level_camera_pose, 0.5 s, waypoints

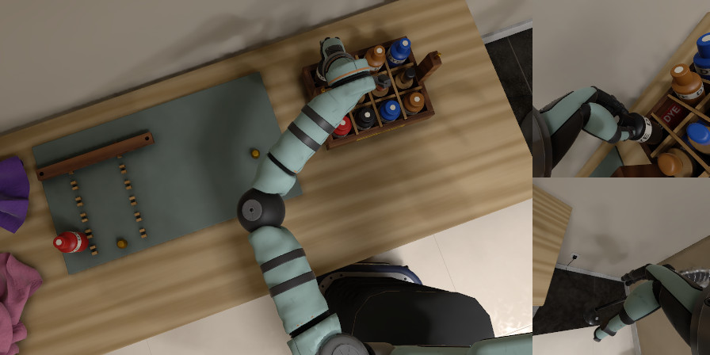R 763 926 93, 0 100 0, 31 0 95, 81, tips 13 -10 103, 18 89 104, 3 90 105. L 141 1032 376, -1 100 0, 22 0 -98, 20, tips 13 -23 105, 18 -55 105, 3 -56 106. Base. Camera 1978, 0 99 12, 100 0 0
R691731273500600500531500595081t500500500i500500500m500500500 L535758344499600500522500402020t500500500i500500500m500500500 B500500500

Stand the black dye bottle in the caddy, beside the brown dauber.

L535767344499600500522500402006t500496499i499502499m500503500
